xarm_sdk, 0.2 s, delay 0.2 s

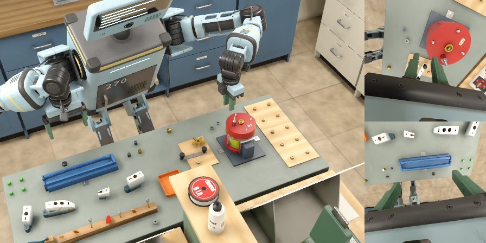R 374 -333 288, 0 -1 -100, -1 -100 1, 110. L 466 260 181, 0 -1 -100, 100 -1 0, 26. Base. Camera 1527 -538 1424, -61 34 -71, 50 86 -2
right.set_servo_cartesian([373.9, -332.6, 288.1, 179.2, 0.0, -0.5])
right.set_gripper_position(850)
left.set_servo_cartesian([466.1, 259.5, 181.0, 179.7, 0.5, 89.3])
left.set_gripper_position(205)
base.move(0.0, 0.0, 0.0)

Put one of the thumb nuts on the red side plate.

right.set_servo_cartesian([373.9, -332.4, 288.5, 179.2, 0.0, -0.5])
left.set_servo_cartesian([404.1, 237.5, 118.0, 180.1, 0.3, 116.8])
base.move(0.0, 0.2, 0.0)
